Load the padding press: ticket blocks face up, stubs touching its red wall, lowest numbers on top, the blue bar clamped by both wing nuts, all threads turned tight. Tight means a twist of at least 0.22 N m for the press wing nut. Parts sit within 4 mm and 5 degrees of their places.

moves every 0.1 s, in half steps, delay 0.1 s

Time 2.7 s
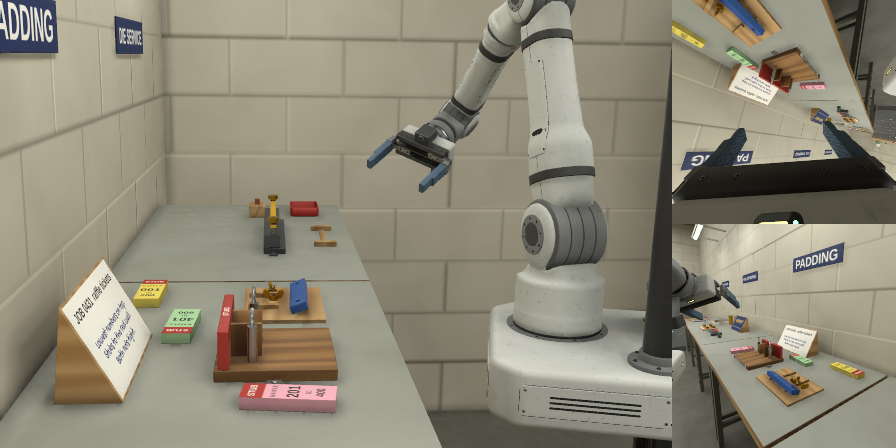C512 R529557632439543433579529447110e586473600

R488506497504490506500
R469516492511476515500
R447526489519462525460
R425536484528448536460
R413542483535438546460
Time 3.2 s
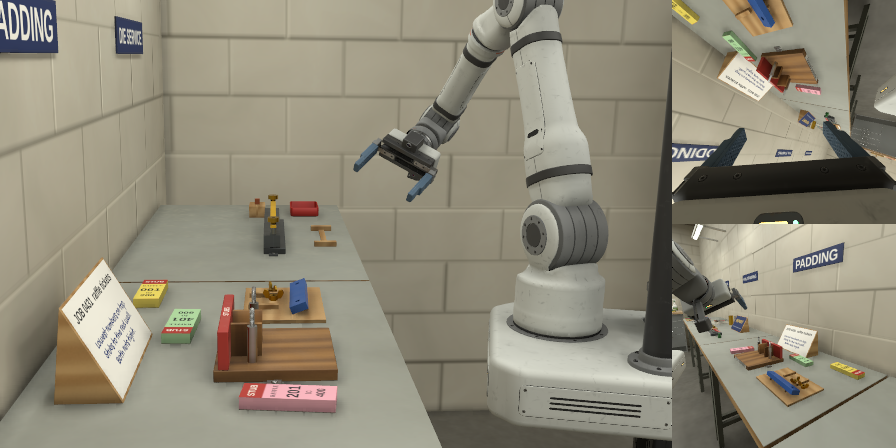C512 R521561630448543426583544467110e582475605

R407546481535434552461
R405548481533434554500
R405548483531436558500
R405548483529438560500
R405548485528438563500
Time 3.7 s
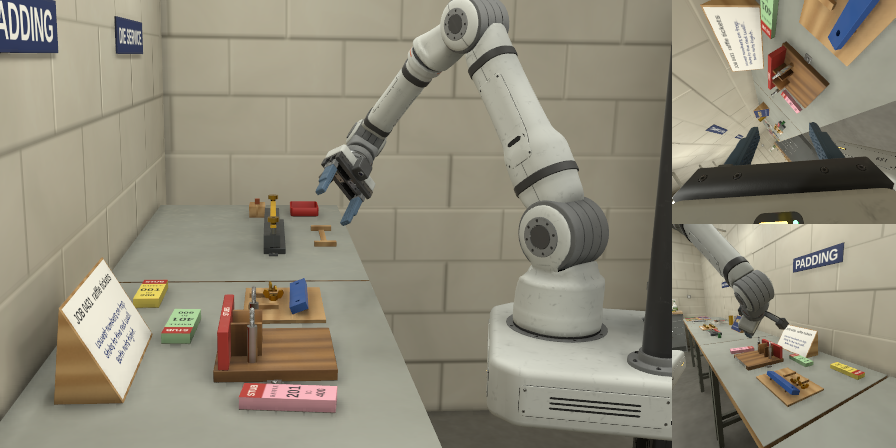C512 R498573626473547416554580528068e562485616

R403548485526438565500
R401548485524440565500
R401548485522440567500
R401548485522440567500
R401550485520440569500
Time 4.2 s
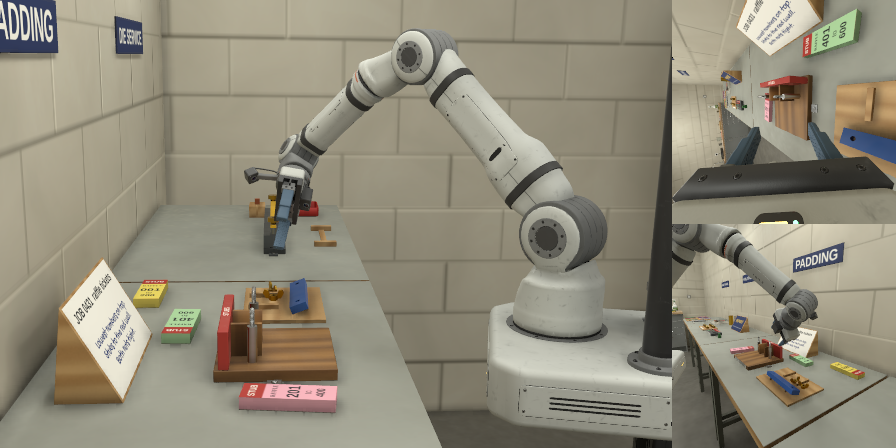C512 R473586622490555417481581556068e541499620

R399550488520440569500
R399548488518440569500
R399548488518440569500
R401548487518440569500
R409548487516442567500
